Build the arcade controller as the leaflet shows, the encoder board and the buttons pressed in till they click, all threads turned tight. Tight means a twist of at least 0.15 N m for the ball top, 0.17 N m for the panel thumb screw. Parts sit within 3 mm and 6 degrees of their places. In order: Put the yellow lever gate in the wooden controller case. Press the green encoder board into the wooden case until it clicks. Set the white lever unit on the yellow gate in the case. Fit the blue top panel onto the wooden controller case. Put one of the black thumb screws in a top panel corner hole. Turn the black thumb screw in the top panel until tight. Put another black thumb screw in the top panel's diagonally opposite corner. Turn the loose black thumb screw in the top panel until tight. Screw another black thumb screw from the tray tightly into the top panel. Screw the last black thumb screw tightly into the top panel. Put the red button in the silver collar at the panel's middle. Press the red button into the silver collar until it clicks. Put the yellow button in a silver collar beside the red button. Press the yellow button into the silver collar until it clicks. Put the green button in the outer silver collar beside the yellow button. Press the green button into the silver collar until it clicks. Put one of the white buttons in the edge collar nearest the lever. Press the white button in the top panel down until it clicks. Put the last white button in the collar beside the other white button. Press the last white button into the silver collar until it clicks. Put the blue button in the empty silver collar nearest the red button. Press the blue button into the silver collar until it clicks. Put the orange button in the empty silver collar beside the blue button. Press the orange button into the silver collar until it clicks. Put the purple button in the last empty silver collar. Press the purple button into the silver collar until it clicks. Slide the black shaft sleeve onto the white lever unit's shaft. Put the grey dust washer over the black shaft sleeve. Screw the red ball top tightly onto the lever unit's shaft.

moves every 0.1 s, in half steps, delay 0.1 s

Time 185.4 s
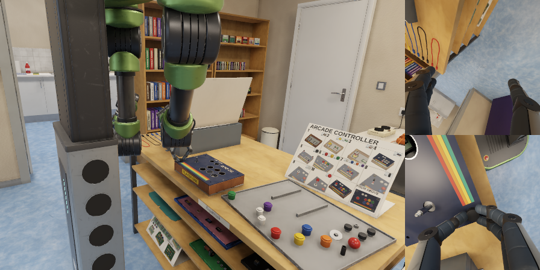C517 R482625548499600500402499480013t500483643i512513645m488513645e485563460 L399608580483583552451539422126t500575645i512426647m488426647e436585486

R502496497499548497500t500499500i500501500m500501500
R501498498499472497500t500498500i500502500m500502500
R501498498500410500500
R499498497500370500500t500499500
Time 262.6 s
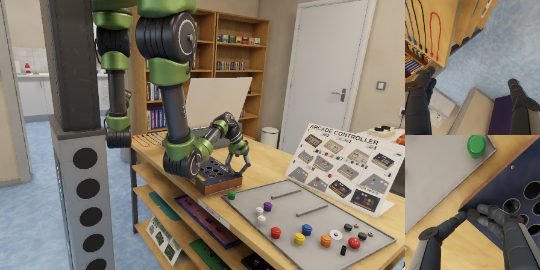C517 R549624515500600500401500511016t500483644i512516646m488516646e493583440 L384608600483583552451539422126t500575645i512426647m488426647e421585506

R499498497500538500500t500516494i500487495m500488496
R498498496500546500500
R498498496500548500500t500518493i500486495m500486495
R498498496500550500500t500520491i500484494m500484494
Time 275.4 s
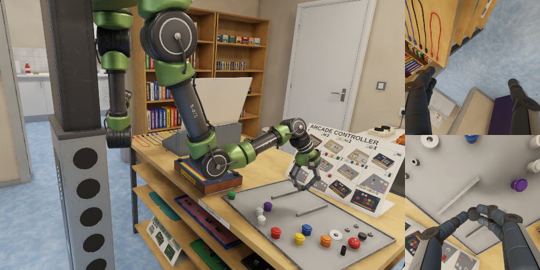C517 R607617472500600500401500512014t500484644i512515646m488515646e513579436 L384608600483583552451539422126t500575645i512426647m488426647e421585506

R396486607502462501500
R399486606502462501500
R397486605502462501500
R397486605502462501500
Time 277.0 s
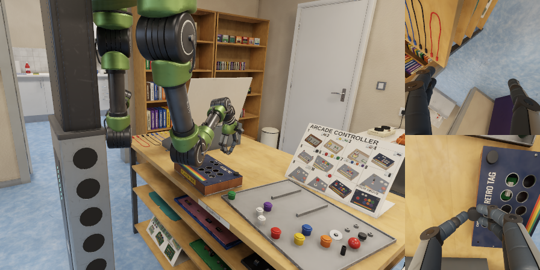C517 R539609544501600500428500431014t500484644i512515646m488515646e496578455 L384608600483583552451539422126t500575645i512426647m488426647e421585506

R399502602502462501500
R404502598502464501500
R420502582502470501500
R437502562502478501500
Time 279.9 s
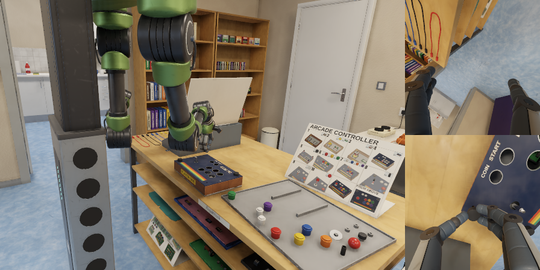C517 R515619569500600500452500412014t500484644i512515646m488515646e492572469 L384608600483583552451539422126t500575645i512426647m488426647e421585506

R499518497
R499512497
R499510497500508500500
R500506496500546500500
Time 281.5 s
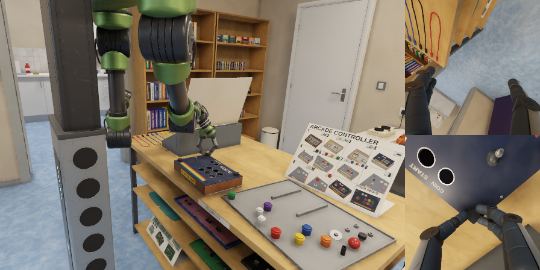C517 R515624569500600500401500514014t500484644i512514646m488515646e490560485 L384608600483583552451539422126t500575645i512426647m488426647e421585506

R499502497500488500500t500499500i500499500m500499500
R498502499500448500500t500498500i500501500m500501500
R498502499500400500500t500497500i500503500m500503500
R500502500500364500500i500503500m500504500
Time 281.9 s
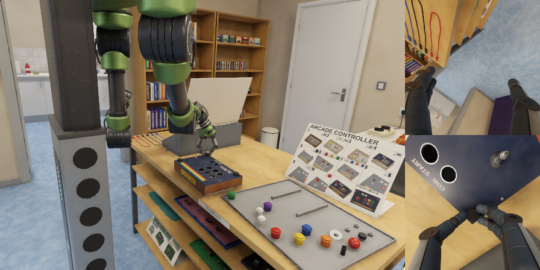C517 R515624569500600500400500501017t500481645i512515646m488516646e490560484 L384608600483583552451539422126t500575645i512426647m488426647e421585506

R500498500501348498500
R500496500503346499500
R500496500504352498500t500502501i500498501m500498501
R502496501506392499500t500502500i500499500m500499500
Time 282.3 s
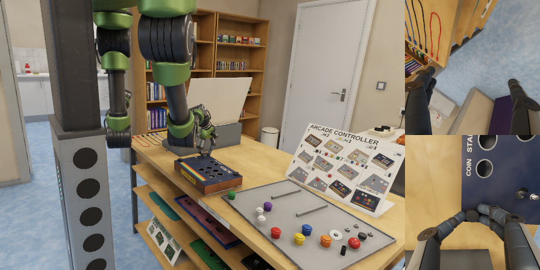C517 R515624569499600498431498427022t500480645i512518646m488519646e490569473 L384608600483583552451539422126t500575645i512426647m488426647e421585506

R501496503506446499500t500509497i500493498m500493498
R500496500503520499500t500517492i500488495m500488495
R499498497502580501500t500519492i500485495m500485495
R498496496500622500500t500516493i500487495m500487495
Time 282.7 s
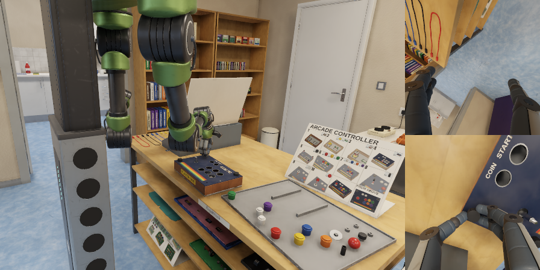C517 R515624569500600499452500412014t500484644i512515645m488516645e492572469 L384608600483583552451539422126t500575645i512426647m488426647e421585506

R498496496500644500500
R498496496501652498500m500488496
R499496497501656498500t500515494i500489496m500489496
R499496497500656496500
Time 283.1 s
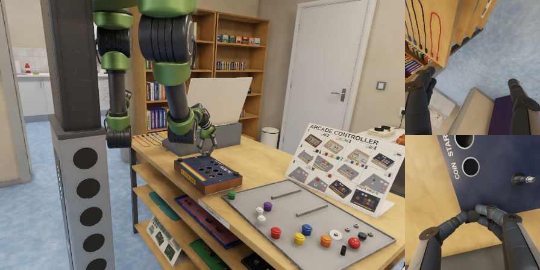C517 R515625569498600500405498470013t500484644i512514645m488515645e490567476 L384608600483583552451539422126t500575645i512426647m488426647e421585506

R499496497499652497500t500513495i500491497m500491497
R499494497498616496500t500505498i500496499m500496499
R499494497499564497500t500499500i500501500m500501500
R499496497499488497500t500498500i500502500m500502500
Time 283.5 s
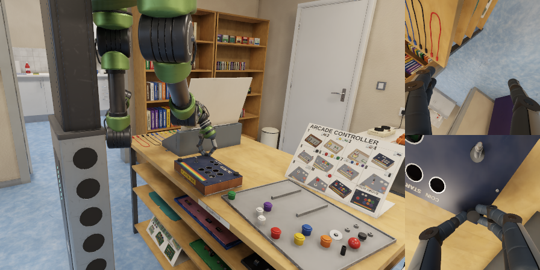C517 R515624569499600501408499539014t500483644i512514646m488515646e491554491 L384608600483583552451539422126t500575645i512426647m488426647e421585506

R501496498500422500500t500498500i500503500m500503500
R501496498500376500500
R501496498500356500500
R499498497501350498500
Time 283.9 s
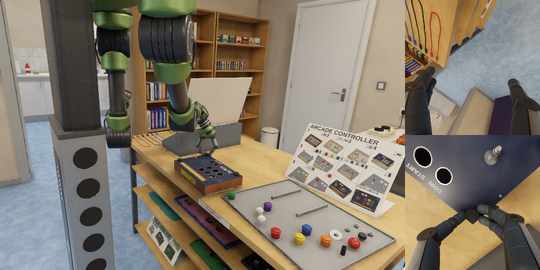C517 R515624569499600500401499516020t500480644i512517646m488518646e490559486 L384608600483583552451539422126t500575645i512426647m488426647e421585506

R499498497501348498500
R499498497502348497500
R501498498504352498500t500497501i500500501m500500501
R501498498506388499500t500499500
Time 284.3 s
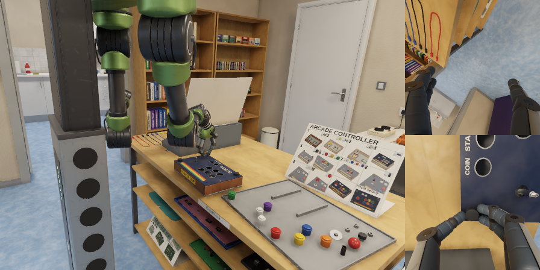C517 R515624569499600498430498429021t500480644i512517646m488518646e490569473 L384608600483583552451539422126t500575645i512426647m488426647e421585506

Rt500507498i500495498m500495498
R501498498502506501500t500517494i500488495m500488495
R500500496500570500500t500502501i500501500m500498500
R500498496500616500500t500501500i500497499m500499500
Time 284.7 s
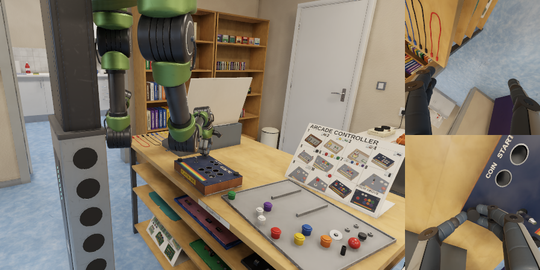C517 R515624569500600500455500411014t500483643i512515645m488515645e492572468 L384608600483583552451539422126t500575645i512426647m488426647e421585506

R500498496500642500500t500511496i500490497m500491498
R500498496501652498500t500521490i500483494m500484494
R500498496499654497500
R500498496499654497500
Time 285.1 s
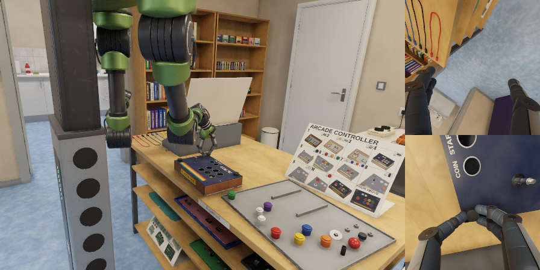C517 R515624569499600500406499466013t500483644i512513645m488513645e490568475 L384608600483583552451539422126t500575645i512426647m488426647e421585506

R500496496498654499500t500518492i500487495m500488495
R500496496499624497500t500509497i500494498m500494498
Rt500499500i500500501m500501500
R500496496497502498500t500498500i500501500m500502500
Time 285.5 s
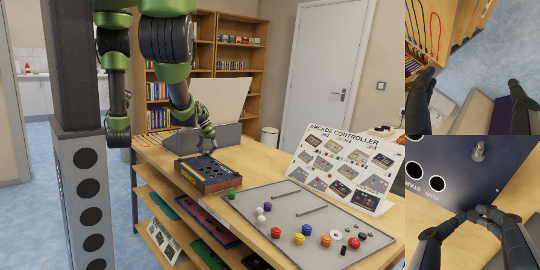C517 R515624569500600501409499542014t500483644i512514646m488513645e490555490 L384608600483583552451539422126t500575645i512426647m488426647e421585506

R499498497497434501500t500498500i500502500m500502500
R499498497499384502500
R500498496500358500500
R500498496501350498500
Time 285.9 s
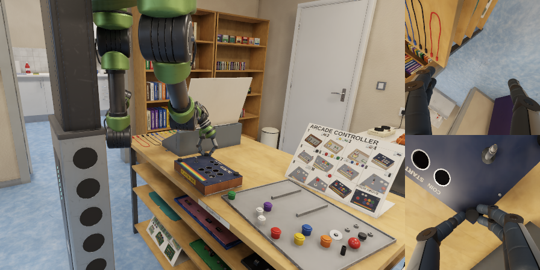C517 R515624569499600500401499510019t500480644i512516646m488515645e490557487 L384608600483583552451539422126t500575645i512426647m488426647e421585506

R499498497502346497500
R499498497503348499500
R500498500503350499500
R500496500503378499500t500500501
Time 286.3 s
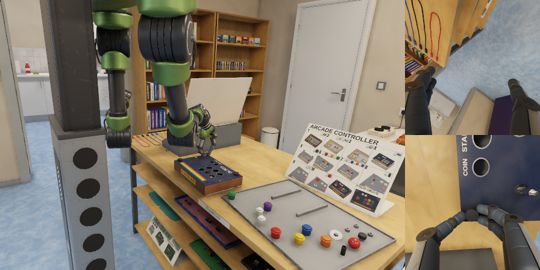C517 R515624569499600498420498440019t500479644i512516646m488516645e490569473 L384608600483583552451539422126t500575645i512426647m488426647e421585506

Rt500508498i500494498m500495499
R501496498503492499500t500516494i500487495m500488496
R500500496502558501500t500518492i500485494m500486495
R500498496502608501500t500512495i500488496m500491496
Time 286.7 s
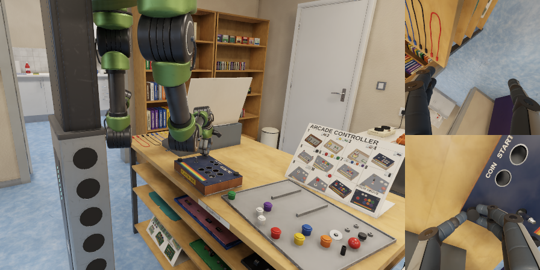C517 R515624569500600499456499410014t500483643i512514645m488513645e492572469 L384608600483583552451539422126t500575645i512426647m488426647e421585506

R500498496501638498500t500513495m500490496
R500498496501650498500t500515494i500487495m500489496
R500498496499654497500t500517493i500486495m500488496
R500498496499656497500t500519492i500485494m500487495
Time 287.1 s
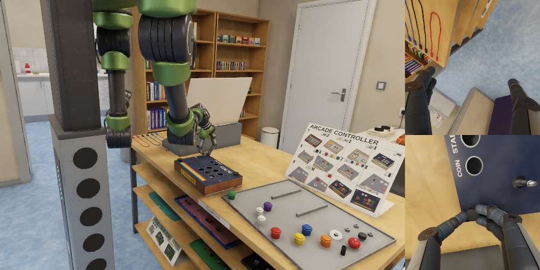C517 R515624569498600500408499462013t500483644i512513645m488512645e490568475 L384608600483583552451539422126t500575645i512426647m488426647e421585506

R500498496499656497500
R500496493498634496500t500510496i500492497m500493497
R500496493498586496500t500501500i500499500m500499500
R499498494497520498500t500499500i500501500m500502500
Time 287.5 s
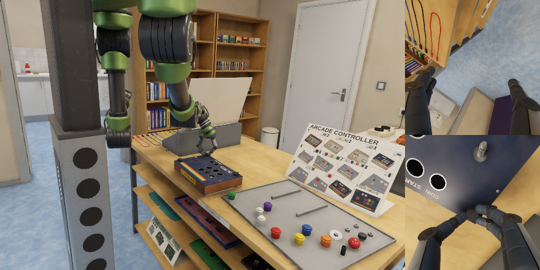C517 R515624569499600501408499540013t500482644i512514645m488512645e490555489 L384608600483583552451539422126t500575645i512426647m488426647e421585506

R500498496498446499500t500498500i500502500m500502500
R500498496499392502500
R500498496500360500500m500501500
R499498497501350498500
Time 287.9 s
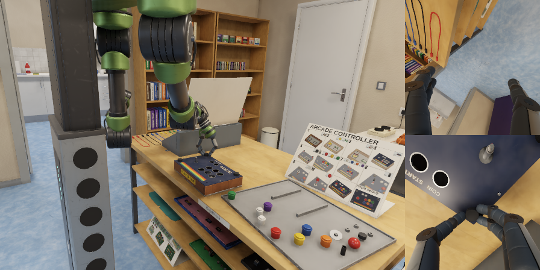C517 R515624569499600500401499514018t500479644i512516646m488515645e490557488 L384608600483583552451539422126t500575645i512426647m488426647e421585506

R499498497501348498500
R501498498503348499500
R501498498503350499500
R500496500506370499500t500498501i500501501m500502501
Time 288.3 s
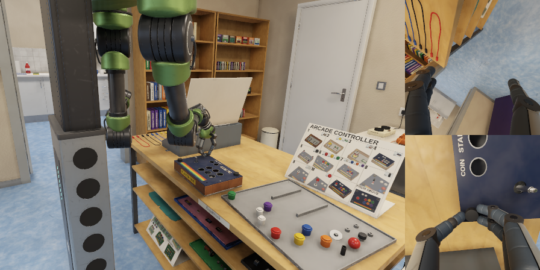C517 R515624569499600498424498435019t500479644i512516646m488515645e490569474 L384608600483583552451539422126t500575645i512426647m488426647e421585506

R500496500506416499500t500506499i500496499m500496499
R501496498503476499500t500515495i500489496m500489496
R501498498500546500500t500522490i500482492m500483493
R500498496500600500500t500516493i500485494m500487495
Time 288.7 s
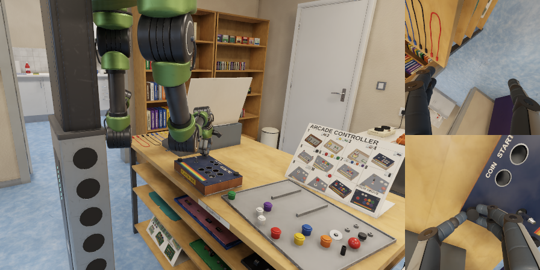C517 R515624569500600500457500409014t500482644i512515646m488513645e492572468 L384608600483583552451539422126t500575645i512426647m488426647e421585506

R500498496500634500500t500517493i500485494m500487495
R500498496501648498500t500518492i500484494m500486494
R500498496501654498500t500519491
R500498496499654497500t500519492
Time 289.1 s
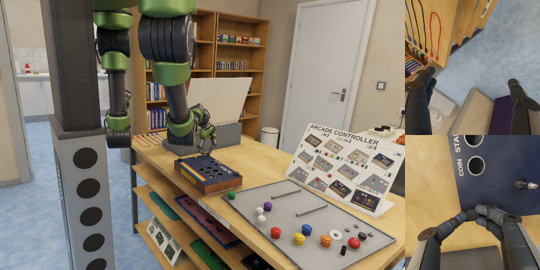C517 R515624569498600500409498458013t500483643i512513645m488512645e490568474 L384608600483583552451539422126t500575645i512426647m488426647e421585506

R499498494499656497500
R500496493498642496500t500518492m500487495
R500496493498598496500
R500496493497552498500
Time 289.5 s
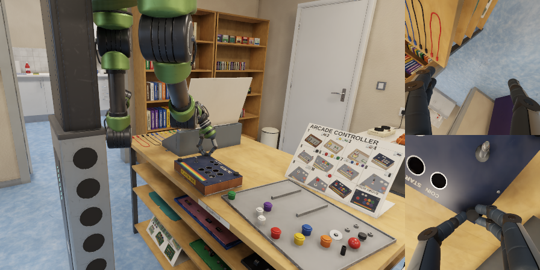C517 R515624569499600501408499538013t500483643i512513645m488512645e490556489 L384608600483583552451539422126t500575645i512426647m488426647e421585506

hold
Rt500517493i500486494m500487495
hold
Rt500515494i500487495m500489495
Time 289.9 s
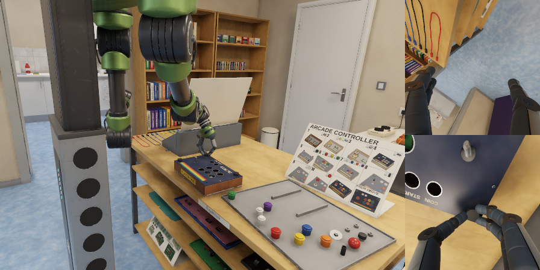C517 R515624569500600500414500551013t500483643i512514646m488512645e491551493 L384608600483583552451539422126t500575645i512426647m488426647e421585506

Rt500507498i500494498m500495498
R502498494500496500500t500499500i500501500m500501500
R500500496500462500500t500498500i500502500m500502500
R500500496500416500500i500502500m500502500
R500500496500376500500t500499500
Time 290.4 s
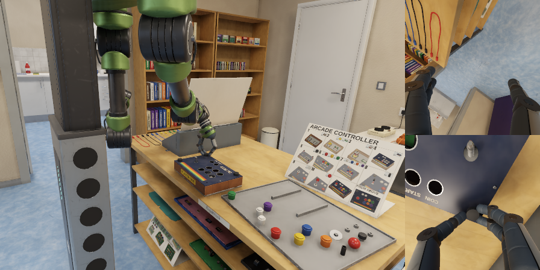C517 R515624569500600500410500543017t500481644i512516646m488514645e491552493 L384608600483583552451539422126t500575645i512426647m488426647e421585506

R500498496500356500500
R502498497501348498500
R501498498501346498500
R501498498504348498500
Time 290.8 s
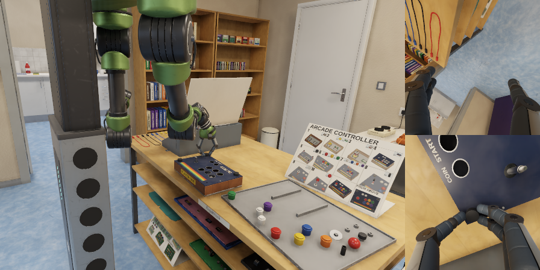C517 R515625569499600499406498467019t500480644i512516646m488515645e490565480 L384608600483583552451539422126t500575645i512426647m488426647e421585506

R500496500504350498500t500498501i500501501m500503501
R502496501506382499500t500502500i500497499m500498500
Rt500512496i500490496m500491497
R502496501504500500500t500521491i500483493m500483493
